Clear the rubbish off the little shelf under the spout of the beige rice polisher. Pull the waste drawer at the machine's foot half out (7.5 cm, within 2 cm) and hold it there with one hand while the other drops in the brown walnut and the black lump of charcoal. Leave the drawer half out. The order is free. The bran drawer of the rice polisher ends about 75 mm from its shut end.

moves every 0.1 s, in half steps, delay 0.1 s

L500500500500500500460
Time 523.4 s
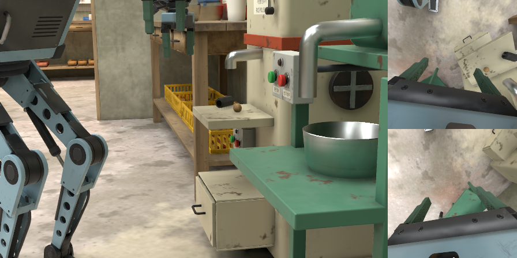C512 R485516592500600500558501581110e425476547 L491537686500600500557500582110e473487761

L497516506502504496460
L494540511506508492460
L489564518509512486460
L486580524511516482460
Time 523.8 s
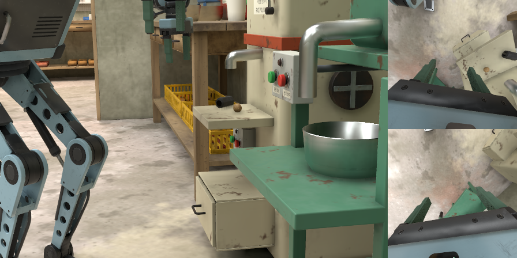C512 R485516592500600500558501581110e425476547 L490543687505600503560495580069e472487761

L485588525511518479474
L485590525512518478500
L485590525514518479500
L488590525514518479500
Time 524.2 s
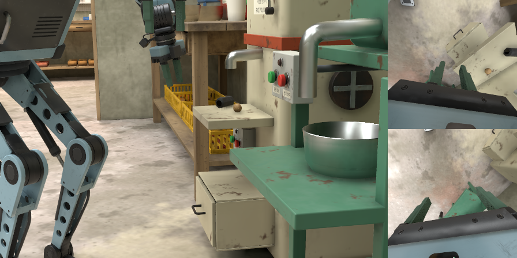C512 R485516592500600500558501581110e425476547 L487562693520597510568478570035e465492762

L488588525512518478500
L485588525512518478500
L486580521512516481500
L489566518509514483500
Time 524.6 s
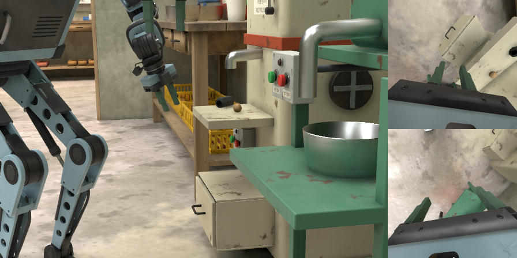C512 R485516592500600500558501581110e425476547 L483584699538591517572459556035e454504760

L494542511506510489500
L497518506
hold
hold
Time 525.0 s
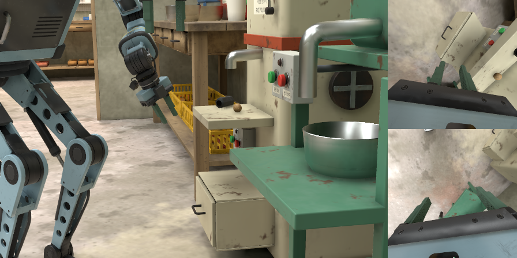C512 R485516592500600500558501581110e425476547 L482590700544588517573454551035e451506760

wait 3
R500506500 L500504500
R500514500e502508496 L500512500e492514500
R500524500e503516494 L500522500e487526501
R500532500e505524493 L499530501e486534499
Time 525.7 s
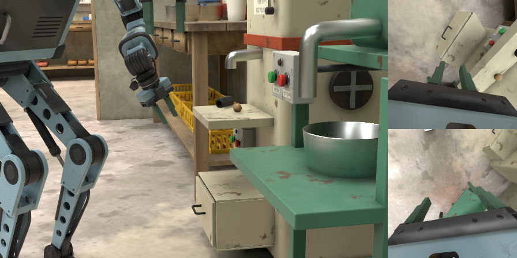C512 R485518592500600500558501581110e426478546 L482592700543588517573454551035e449509760

R500536500e505530493 L500536500e486540499
R500546500501500501500e505540493 L500546500e486546497
R500552500e505544493 L500552500e485548495
R501552499e505544493 L499552499e485548495
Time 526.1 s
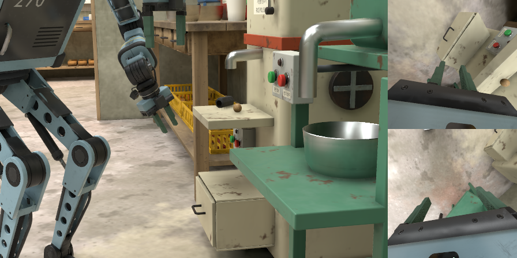C512 R485526592499600500558500581110e426483545 L482599701543588518573454551035e447516759

R500546500e506542492 L500544500e489544497
R500544500e506544492 L500544500e492542497
R500540500e506542492 L500540500e494540497
R500540500e506542492 L500540500e494540497
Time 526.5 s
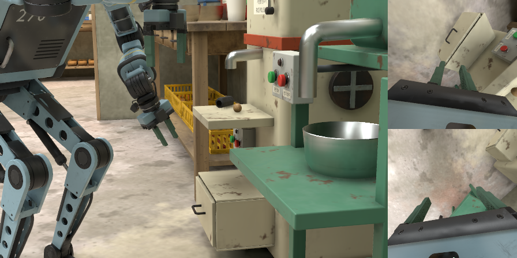C512 R485537592499600500558501581110e428493543 L482610701543588518573454551035e444526758

R500540500e509542492 L500538500500500500500e496540498
R500542500e509546492 L500542500e496542498
R500542500e509548492 L499544499e494542497
R500540500e509546492 L499542499e494540497
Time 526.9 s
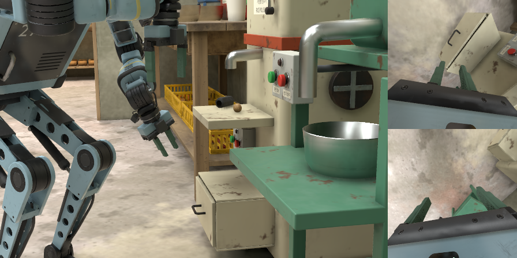C512 R485547592499600500558501581110e430505541 L482620701543588518573454551035e443537758

R500538500e509544492 L500538500e496538498
R500542500e509544492 L500540500e494540497
R501542499e510544490 L501540499e494540497
R500542500e510546490 L501540499e494540497
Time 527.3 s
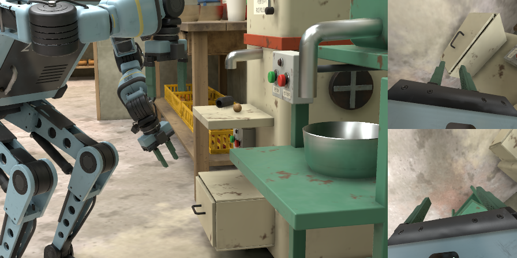C512 R485555592499600500558500581110e431513539 L482628701543588518573454551035e442543757

R500538500e510546490 L500540500e496538498
R500538500e510544490 L500540500e494538497
R500536500e512542492 L501536499e496536498
R500538500e512544492 L501536499e494536497
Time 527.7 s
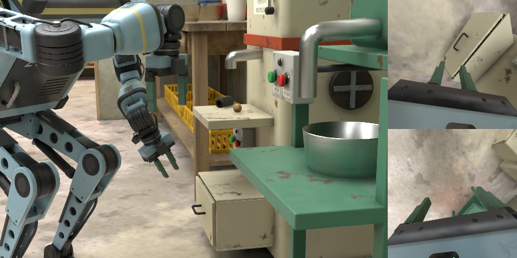C512 R485564592499600500558500581110e433523537 L482637701543588518573454551035e441552757

R500540500e509544492 L500542500e492538497
R500538500e509542492 L501540499e490536495
R500534500e509538492 L501536499e492534497
R500538500e509538492 L500538500e490534495
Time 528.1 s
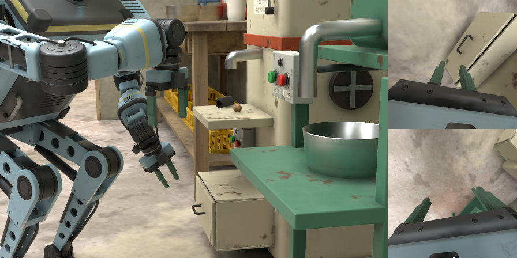C512 R485572592499600500558500581110e436532536 L482646700543588518573454551035e439560756

R499540499e507538493 L500540500e487534495
R500534500499500499500e506534495 L501536499e486532494
R500532500e506530495 L501534499499500499500e485530492
R500530500e506528495 L500532500e483528494
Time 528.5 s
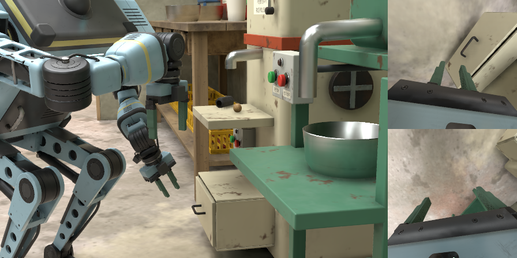C512 R485581592500600500558500581110e438542534 L482655700543588518573454551035e436569754

R500526500e504524496 L500526500e482526495
R500520500 L500518500e482520492
R499512501 L500512500e479512492
Le486506494
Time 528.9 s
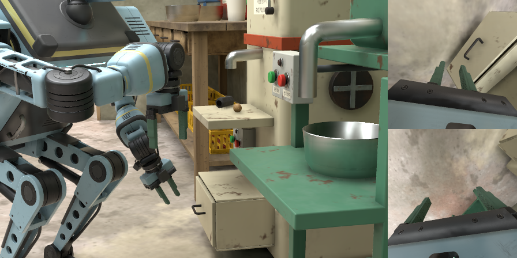C512 R485586592500600499558501581110e438545533 L482660700544588517572454552035e432574753

R500502500
hold
hold
hold
R499522525509500495460 L504508510505506493500
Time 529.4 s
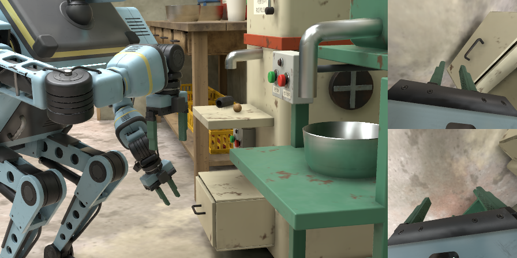C512 R485587592500600499558501581110e438546533 L482660700544588517572454552035e431574753

R501546554516500488460 L508514523509512486500
R502562572523500484460 L510520534512516481500
R503570582526500481467 L514524539515520478500
R501574586528502480500 L515524540516522477500
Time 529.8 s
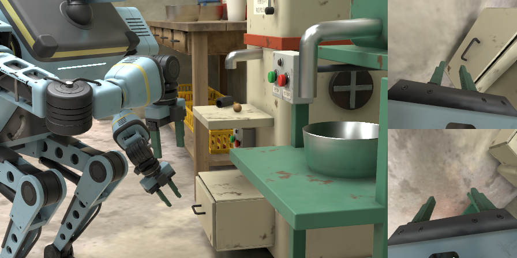C512 R485595602507599510558488581079e437553535 L484663705553583519571445543035e430573753

R501574589528502480500 L517524542515522475500
R501572589528500480500 L518528540515522475500
R500572588528500480500 L524530538515522475500
R501572586529502478500 L538532533514520476500e516522488
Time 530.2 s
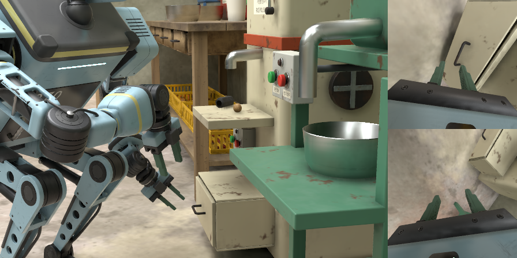C512 R485611621522593530555463575060e432569541 L488669714570569518565428524035e427574752

R501572586529502478500 L547534524512516481500
R501570586526500478500 L550534516506510489500
R501570586526500478500 L542532510
R500570585528502480500 L537524507
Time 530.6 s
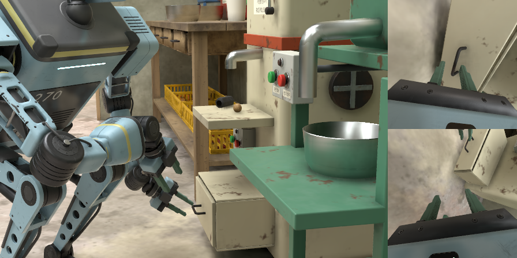C512 R485627640535581548548441565060e425584549 L497676719581557514556418510035e431579749

R501572584528502480500 L527518505
R501570584529502478500 L514510503
R501568581526500478500
R497560571523500481500e462538576
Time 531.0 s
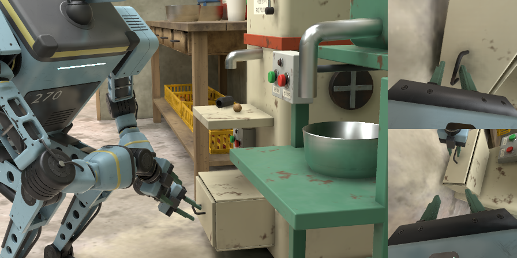C512 R486642659547563562538422550060e415597563 L503680721581557514556418510035e435583747

R499546555519502485500e465530571
R500528530e479516544
hold
R501502499501500499500 L501500499
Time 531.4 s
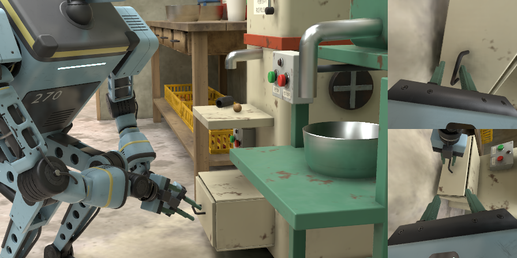C512 R485652671552549570529413539060e409602576 L503680721581557514557418510035e435583747

hold
hold
L497498500500500500465
L497494500
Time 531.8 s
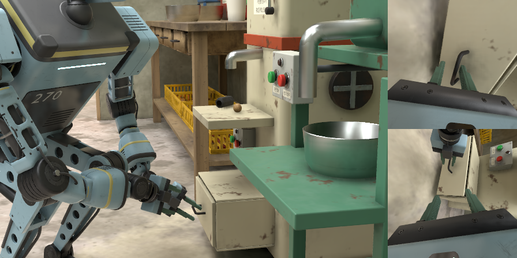C512 R485652671553548570529412538060e409602576 L503680720581557514557418510035e435583747

R500500500
hold
hold
L490508498
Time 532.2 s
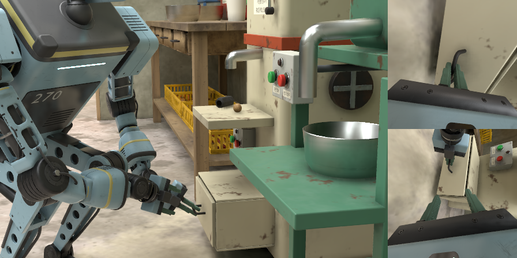C512 R485652671553548570529412538060e409603576 L503678721581557514556418510009e435582747

L480506496
R501502501 L466506496
R510512510499500501500 L452506493
R518522519e516494535 L439506491
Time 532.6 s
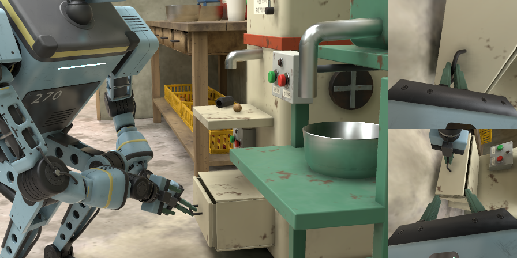C512 R485653671553548570529412539060e409602577 L499678720581556514555417511009e433582747

R522522523 L432506489
R518522522499500501500 L435506489
R516520518 L445506491
R514516515 L454506491
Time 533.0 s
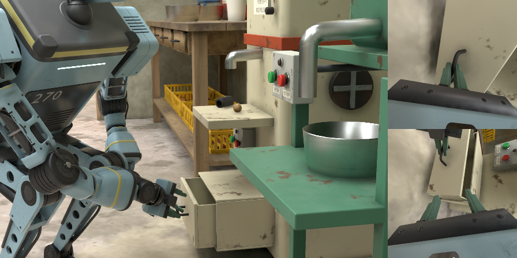C512 R490658677552549570530413539060e415599586 L486678718581556514555417511009e425581746

R510512510 L462506494
R507508507 L470506495
R504506504 L480506496
hold
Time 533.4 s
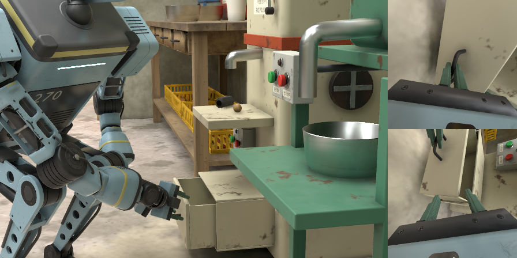C512 R492660678552549570530413539060e418597589 L481678717581556514555417511009e423580745

R500500500499500501500
hold
hold
R501498499503502497496 L493506498501500504517
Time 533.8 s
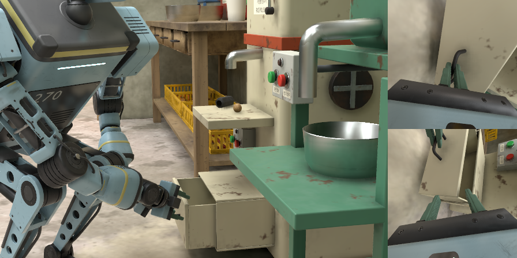C512 R492660678552550569530413540060e418597589 L481678717581556514555417511009e423580745

R504496499506504495500
R504498499504502496496
hold
R503498500500500500496
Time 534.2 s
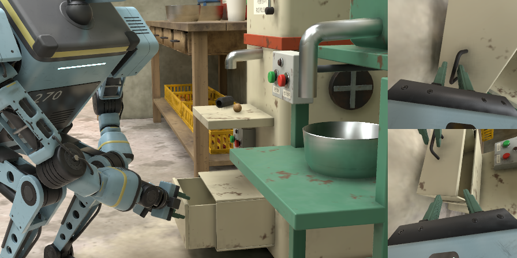C512 R493660678554547570528412537052e417598589 L480679717581558514557418510026e423580745

hold
R500500500500500500496
hold
R500500500500500500496
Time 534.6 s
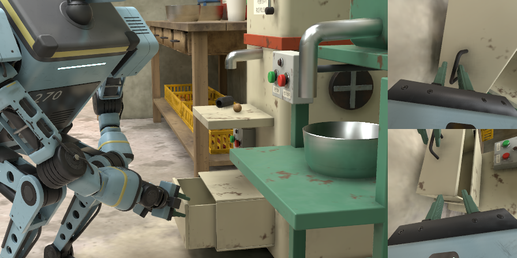C512 R493659678554547570528412537044e417598589 L480679716580558514557418510026e423580745

R500500500
R500500500500500500496
hold
R500500500500500500496
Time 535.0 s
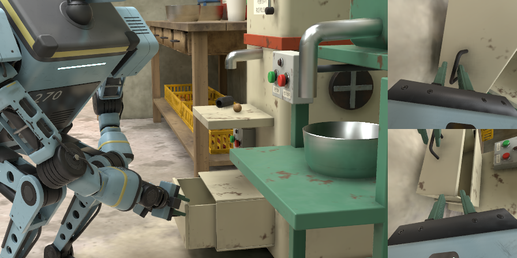C512 R493659678554547570528412537036e417598589 L480679716580558514557418510026e423580745

hold
R500500500500500500496
hold
R500500500500500500496
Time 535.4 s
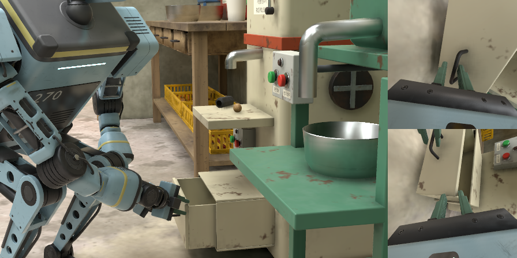C512 R493659678554547570528412537028e417598589 L480679717580558514557418510026e423580745

hold
R500500500500500500496
hold
R500500500500500500496
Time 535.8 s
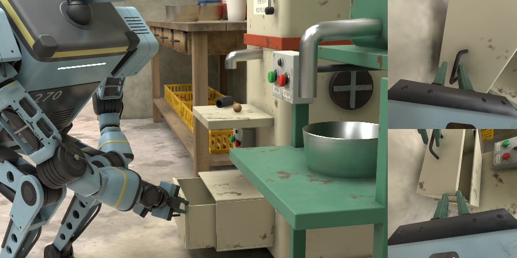C512 R493659678554547570528412537020e417598589 L480679717580558514557418510026e423580745

hold
R499504499499500501496
hold
R499506499499500501496
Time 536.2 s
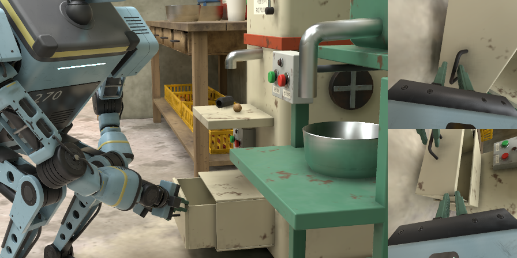C512 R493659678554546570528411537014e417598589 L480679717580558514557418510026e423580745

hold
hold
hold
R499508499499500501497
hold
R499508499499500501497
hold
R499508499499500501497
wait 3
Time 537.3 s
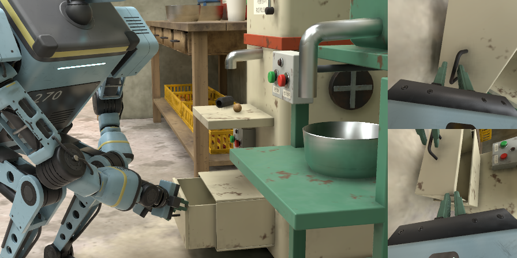C512 R493658678555546570528411536010e417598588 L480679717580558514557418510026e423580745

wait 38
L476484495500500500528
L454468491
L451466494501492507500
R500510500497500503497 L463472499501484516500
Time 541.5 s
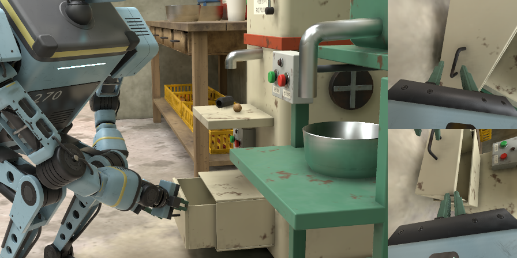C512 R493658678555546570528411536010e417598588 L474675716580558515557419510047e420578746

L476470503499476520500e481476509
L487466507501472521500e490476512
L495464510501472524500
L504462513498472524500
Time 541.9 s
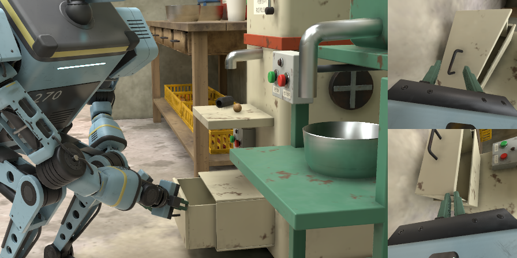C512 R493658678554546570528411536009e417598588 L469667717563571530567430524054e415571749

L509458516496472525500
L511456517495474524500
L515454519493474525500
L516450520491474525500
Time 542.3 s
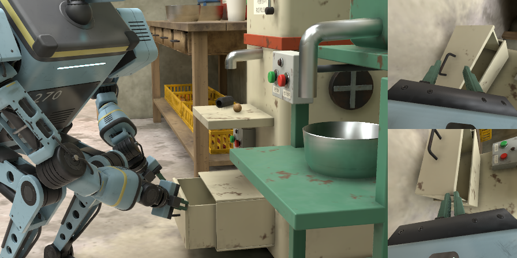C512 R493658678554546570528411536008e417598588 L471657721542583538573445541054e419565754

L518448522488474525500
L516446526486474524500
L516442529482476522500
L517440530478476518500
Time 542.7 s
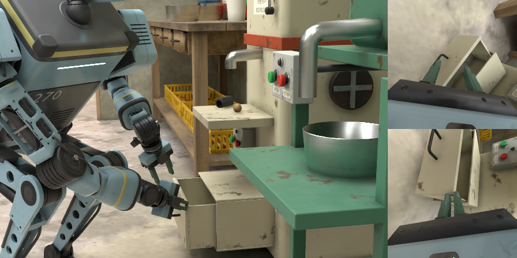C512 R493658678554546570528411536008e417598588 L475644726520592533571463560054e426554762

L517434530474478516500
L516430532471478513500
L514422530469480507500
L515416527469482502500e452404493
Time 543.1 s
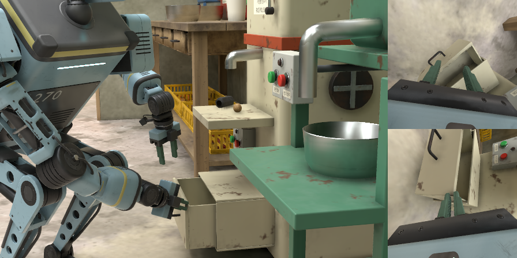C512 R493658678554546570528411536008e417598588 L478631732508598518564482574054e426538765

L515406525468484495500e418432473
L516400520468484489500e394464459
L518396513470486482500e401478452
L521396505472490479500e411506451
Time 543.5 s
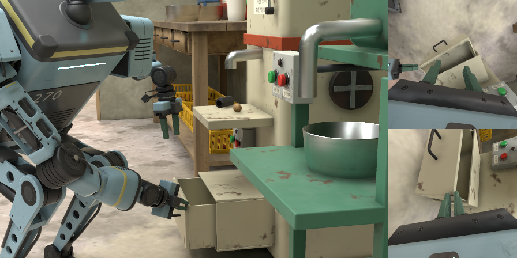C512 R493658678554546570528411536008e417598588 L481609737512599495554498584054e411523760

L530396497474492475500e431516458
L541400489476492471500
L559410481479492468500
L576422476481494468500
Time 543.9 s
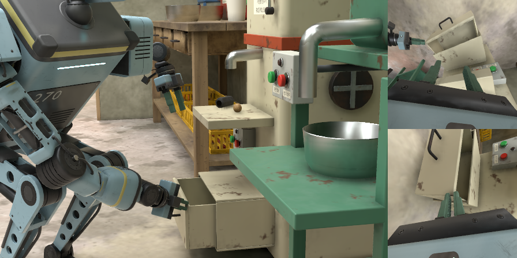C512 R493658678555546570528411536008e417598588 L489586736532592479549502587054e396523752

L592444472484494468500
L603464470484496468500
L609490470486498470500
L604510471488498473500
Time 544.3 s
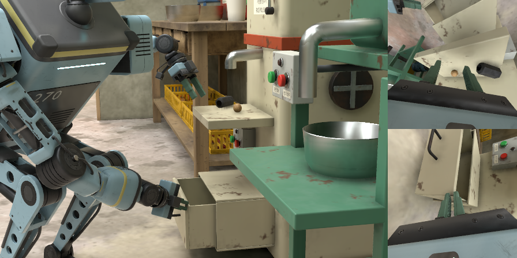C512 R493658678554546570528411536008e417598588 L509575730553579470547501588054e402529756

L590524474490498477500
L570528479492498483500
L539520489
hold
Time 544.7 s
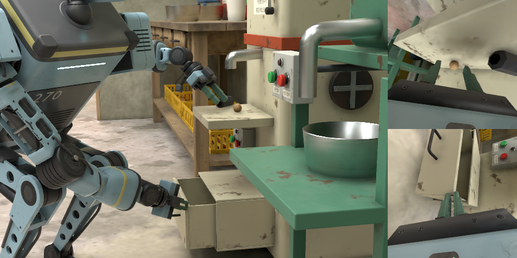C512 R493658678554546570528411536008e417598588 L527580725565568466546500589054e416540762

L500502500
hold
hold
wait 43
L518504499497500494500
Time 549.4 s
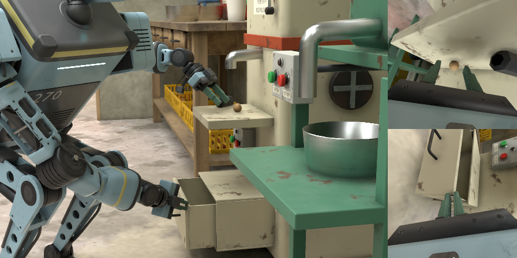C512 R493658678555546570528411536008e417598588 L527580724565568466546500589054e417541762

L534510496495498488500
L541518489495500488500
L542520483496500493500
L535518484
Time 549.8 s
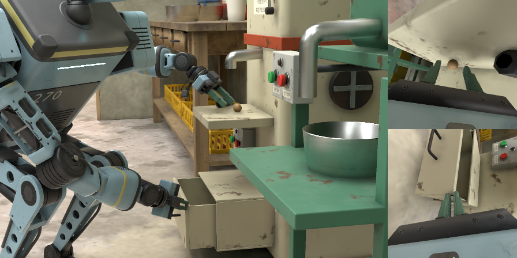C512 R493658678555546570528411536008e417598588 L533582723569563464546500589054e421546762

L527514485499500499500
L523512490
L517510492
L509504495
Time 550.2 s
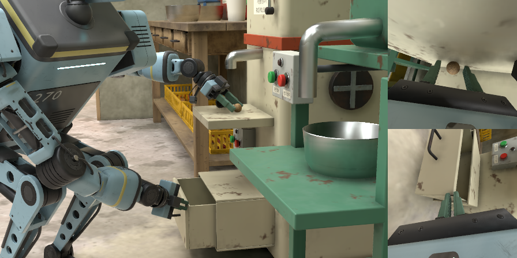C512 R493658678555546570528411536007e417598588 L539585720570561464546500589054e428549764

hold
hold
hold
L501502501500500500471
hold
